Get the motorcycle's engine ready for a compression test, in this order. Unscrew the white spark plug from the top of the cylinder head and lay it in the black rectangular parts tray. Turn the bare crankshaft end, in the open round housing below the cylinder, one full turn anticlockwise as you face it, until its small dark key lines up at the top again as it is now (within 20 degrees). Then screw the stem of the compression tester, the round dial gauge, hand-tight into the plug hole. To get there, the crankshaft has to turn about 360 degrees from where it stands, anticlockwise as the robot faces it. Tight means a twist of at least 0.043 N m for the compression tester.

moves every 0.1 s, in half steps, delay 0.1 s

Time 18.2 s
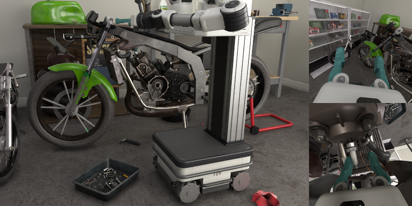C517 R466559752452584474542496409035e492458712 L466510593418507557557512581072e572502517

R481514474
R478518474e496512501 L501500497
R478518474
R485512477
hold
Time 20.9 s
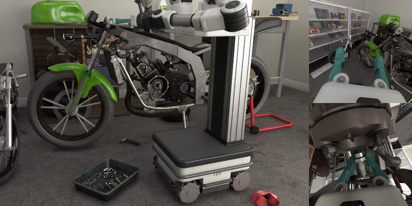C517 R466565757449584482534501406018e493462714 L466510593418507557557512581072e572502517

hold
L502498499
hold
R500494500
R497492499
R497490499
R496488498
hold
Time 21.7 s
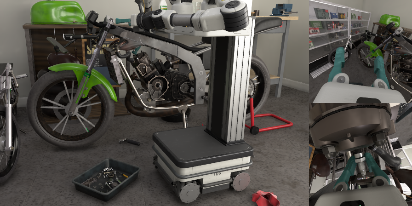C517 R466565757449584482534501406017e493462714 L466510593418507557557512581072e572502517

hold
R497490499501500502515
hold
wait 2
R502482499
R502476499
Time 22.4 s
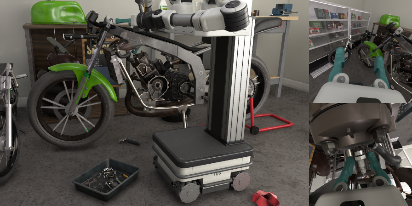C517 R465564757448584482534501406032e493461714 L466510593418507557557512581072e572502517

R502472499
R501476494499498498500
R509484477493488497500
R517492460488480496500
R508500461491482497500
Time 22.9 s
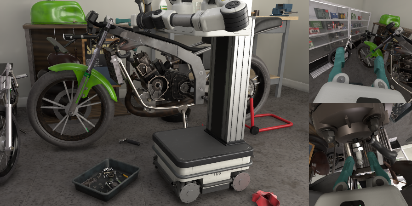C517 R466559755450584480536500407032e493458712 L466510593418507557557512581072e572502517

R495508470
R486514471
R479518468
R479518468
R480518470 L502498499
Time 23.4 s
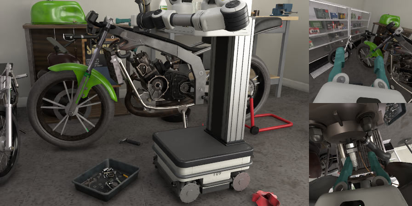C517 R465560752452584475543497410034e491458711 L466510593418507557557512581072e572502517

R485514474
hold
hold
L502500496
hold
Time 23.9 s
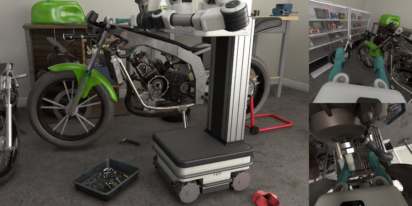C517 R461563750453584473544496410033e490460711 L466510593418507557557512581072e572502517

R505502485
R499502498501508502500
R492500524508518505500
R484500549514526507500
R482496567517530508500
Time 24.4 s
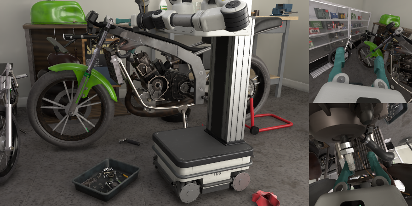C517 R461563751451584476540497408032e490460711 L466510593418507557557512581072e572502517

R491494559515526505500
R505488537 L502498499
R518484524506506501500e513488508
R526478526e518486512 L502496503
R534476526 L502496506
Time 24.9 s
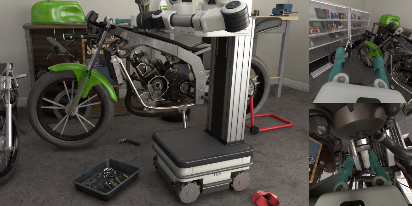C517 R459562759446584492525506403034e492460712 L466510592418507557557512581072e572502517

R535474528
R529478526
R520486523502500499507
R513488523504500499500
R510490522
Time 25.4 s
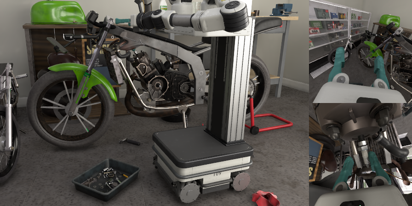C517 R464559760445583490525505403036e494457713 L466510592418507557557512581072e572502517

R504494521
hold
R501496521
hold
hold
R505500497499492498500
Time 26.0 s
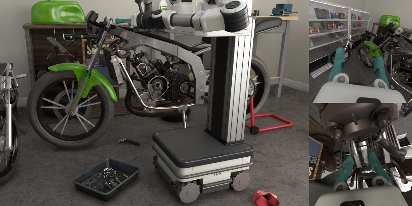C517 R465558760446583490526505404035e494457713 L466510592418507557557512581072e572502517

R509504473492480495500
R515502454486472493500
R520500446484472494500
R510502457488482496500
R494508468494490499500
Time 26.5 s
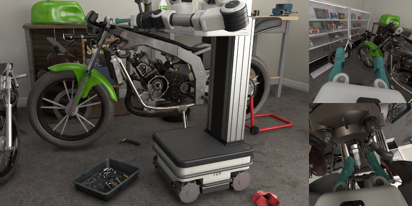C517 R467559754451584477540498408033e493457712 L466510593418507557557512581072e572502517

R483516470
R478520467
R479518468
R480516470
R487512473
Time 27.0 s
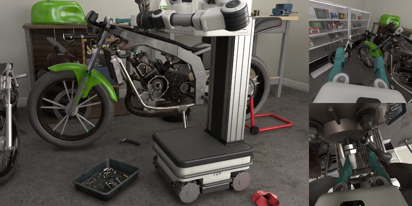C517 R463561751452584474543497410034e491459711 L466510593418507557557512581072e572502517

R496508479
hold
hold
hold
R494502509504512502500
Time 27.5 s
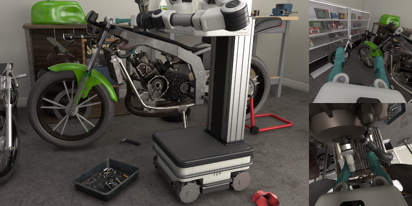C517 R462563750452584473544496410034e490460711 L466510593418507557557512581072e572502517

R485500536510522505500
R480498561516530506500
R483494566516530506500
R497492547512520504500 L501498502
R513486527
